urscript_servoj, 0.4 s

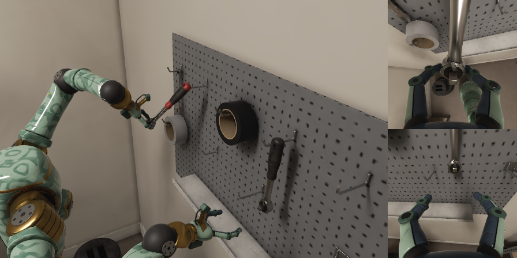R joints 112 101 -93 115 -104 32 -73, 408 -393 1384, 97 8 -22, 9 -100 1, 56, tips 0 -34 97, 0 33 97. L joints 140 26 -101 103 -85 87 -30, 395 42 1440, 65 10 -76, -16 -95 -26, 26, tips 0 20 96, 0 -17 96. Torso joints 586. Camera 92 -812 1896, 42 77 -47, 88 -48 0
servoj([1.9611, 1.7578, -1.6219, 2.0015, -1.8191, 0.5618, -1.2709]) # right
rq_move(83) # right
set_thumb([0.000, -0.034, 0.097]) # right
set_index([0.000, 0.033, 0.097]) # right
servoj([2.4462, 0.4503, -1.7650, 1.8037, -1.4861, 1.5110, -0.5287]) # left
rq_move(174) # left
set_thumb([0.000, 0.020, 0.096]) # left
set_index([0.000, -0.017, 0.096]) # left
set_torso([0.586])

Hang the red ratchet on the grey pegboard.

servoj([1.9613, 1.7593, -1.6213, 2.0016, -1.8167, 0.5620, -1.2732]) # right
rq_move(82) # right
servoj([2.4634, 0.4753, -1.8044, 1.8343, -1.5390, 1.4991, -0.6000]) # left
rq_move(220) # left
set_thumb([0.000, -0.009, 0.081]) # left
set_index([0.000, 0.021, 0.068]) # left
